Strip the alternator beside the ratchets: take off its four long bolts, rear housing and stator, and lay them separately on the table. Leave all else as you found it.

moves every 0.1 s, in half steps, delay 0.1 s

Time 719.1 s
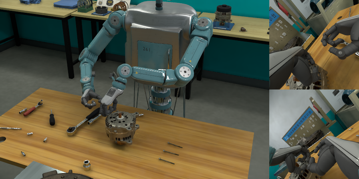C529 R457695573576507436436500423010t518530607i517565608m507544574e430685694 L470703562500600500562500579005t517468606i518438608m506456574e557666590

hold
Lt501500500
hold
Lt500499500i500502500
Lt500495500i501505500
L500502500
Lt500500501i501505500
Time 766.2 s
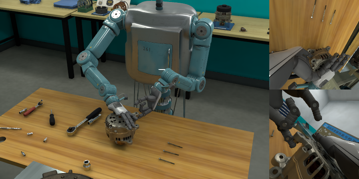C529 R490713545521586454533450420028t555604574i526641601m504653602e436672648 L503695564413500450500400500036t515476624i515394624m506457571e584702638

L495518498
Ri500499500 L497522497t500498500i500507502
Ri500503496 L499526497t500496499i500507502
L499526497t500495499i500506501
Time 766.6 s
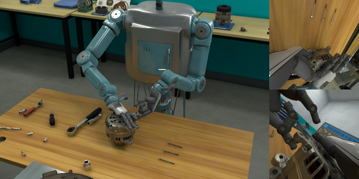C529 R490713545521586454533450420028t555604574i526640601m504653602e436672648 L502697564413499450501400500032t515476624i515400626m506457571e584702638

L498526499t500495499i500506501m500500499
L498524499t500506501i500496498m500500503
L499522497501498498500t500504501i500498498
Ri500499500 L499518497t500502501i500499498
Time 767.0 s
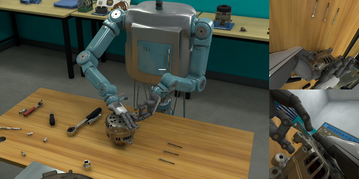C529 R490713545521586454533450420028t555604574i526641601m504653602e436672648 L502702564413500450500400500025t515472623i515407627m506457571e585702640

Ri501503496 L499514497t500500501i500504500
L499512497t500499500i500506500
Lt500499500i500506500
Lt500498500i500505500
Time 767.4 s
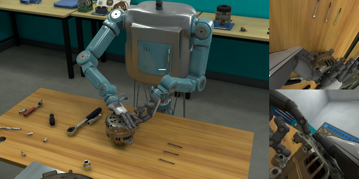C529 R490713545522586454533450420028t555604574i526640601m504653602e436672648 L502704564414500450500400500028t515475624i515408625m506457574e585702641

Ri500499500 Lt500499500i500506500
Ri500503496 Lt500499500i500506500
Lt500498500i500505500
Li500505500
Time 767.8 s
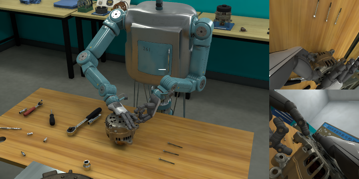C529 R490713545521586454533450420028t555604574i526639602m504653602e436672648 L502705564414500450500400500022t515474624i515416625m506457574e585702641

Lt500498500i500505500
Ri500499500 Lt500498500i500505500
Ri500503496 Lt500498500i500505500
Lt500497500i500505500
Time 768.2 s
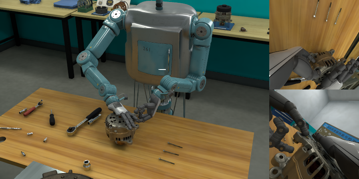C529 R490713545522586454533450420028t555604574i526640601m504653602e436672648 L502705564414500450500400500017t515472624i515422625m506457574e585702641

Li500505500
Lt500502500i500504500
L499504497i500504500
Ri500499500 Li500504500
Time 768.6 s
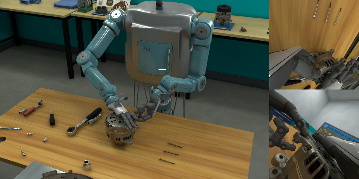C529 R490713545521586454533450420029t555604574i526641600m504653602e436672648 L502704564414500450500400500013t515470624i516427625m506457574e585702641

Ri501503496 Li500504500
Ri501503496 Li500504500
Li500505500
hold
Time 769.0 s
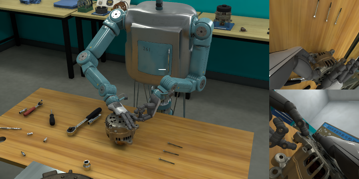C529 R490713545521586454533450420028t555604574i526640601m504653602e436672648 L502705564414500450500400500013t515472624i516432625m506457574e585702641

Ri500503496 Li500505500
Li500505500
Li500505500
Li500505500
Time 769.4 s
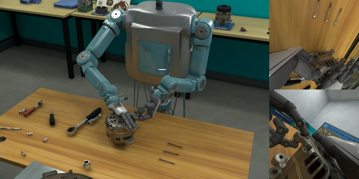C529 R490713545522586454533450420028t555604574i526640601m504653602e436672648 L502705564414500450500400500010t515472624i516437626m506457574e585702641

Lt502482495i503518493m500500499
L498502495t504463484i507535481m500500497e506500492
L496502494t506452472i510545467
Lm500500497
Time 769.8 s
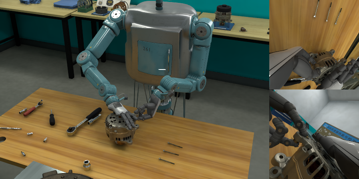C529 R490713545522586454533450420028t555604574i526640601m504653602e436672648 L502705564414500450500400500006t516470624i516441625m506457573e586702641

Lt507453472i511545468m500500497
Li510541471m500500497
Lm500500497
L492500494
L492496494t506453471m500500497
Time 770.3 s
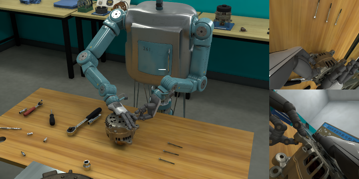C529 R490713545522586454533450420028t555604574i526640601m504653602e436672648 L503705564414501450500400500003t516468624i516444624m506456568e586702640

L492494494
L492492494i510542470m500500497
L492490494
L492488494t506456473m500499498
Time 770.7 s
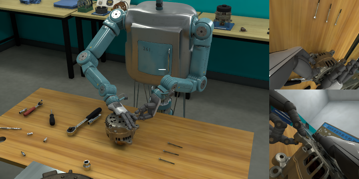C529 R490713545522586454533450420028t555604574i526640601m504653602e436672648 L503704564414502450499400499002t516466623i516442624m506456565e586702640

L492486494
L491486496
L491484496
L492482494
